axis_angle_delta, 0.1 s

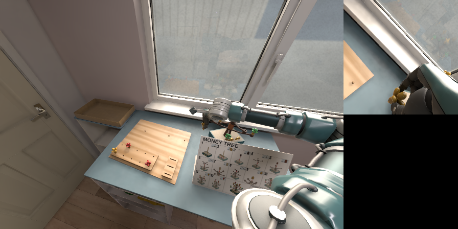R 431 -439 1152, 0 -3 -100, 82 -57 1, 10, tips 16 30 124, 16 64 125, 7 45 62, -10 43 56, -22 42 50. Base. Head -30 40. Camera 126 -49 1617, 66 -38 -64, -50 -87 0

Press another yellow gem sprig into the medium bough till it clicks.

position: -2.8 -4.4 1.2; rotation: 0.01 0.01 -1.00 6.5; gripper: 0.0; thumb: 0.3 1.6 -0.5; index: 0.2 -1.7 -0.5; middle: 0.0 0.0 0.0; ring: 0.0 0.0 0.0; little: 0.1 0.0 0.0
base: 0.0 0.0 0.0
